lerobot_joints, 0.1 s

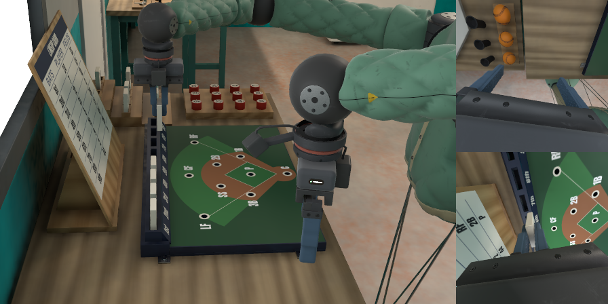R joints 91 25 -84 97 -88 96 -31, 768 25 972, 0 0 -100, -97 -24 0, 11. L joints 34 125 -33 130 116 -77 17, 419 592 1062, 0 0 -100, 0 -100 0, 110. Torso joints 564. Base. Camera 457 1313 1538, 10 -89 -45, -99 -13 4
{"right_j1.pos": 91.2, "right_j2.pos": 25.2, "right_j3.pos": -83.9, "right_j4.pos": 97.4, "right_j5.pos": -88.3, "right_j6.pos": 96.4, "right_j7.pos": -31.3, "right_grip.pos": 10, "left_j1.pos": 33.9, "left_j2.pos": 124.8, "left_j3.pos": -33.2, "left_j4.pos": 129.5, "left_j5.pos": 115.7, "left_j6.pos": -76.5, "left_j7.pos": 16.9, "left_grip.pos": 100, "t1.pos": 564.3, "forward.pos": 0.0, "left.pos": 0.0, "turn_left.pos": 0.0}

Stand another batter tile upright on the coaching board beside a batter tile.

{"right_j1.pos": 91.0, "right_j2.pos": 20.9, "right_j3.pos": -84.1, "right_j4.pos": 95.4, "right_j5.pos": -88.8, "right_j6.pos": 95.9, "right_j7.pos": -29.0, "right_grip.pos": 0, "left_j1.pos": 33.9, "left_j2.pos": 124.8, "left_j3.pos": -33.2, "left_j4.pos": 129.6, "left_j5.pos": 115.8, "left_j6.pos": -76.5, "left_j7.pos": 16.9, "left_grip.pos": 100, "t1.pos": 564.2, "forward.pos": 0.0, "left.pos": 0.1, "turn_left.pos": 0.0}
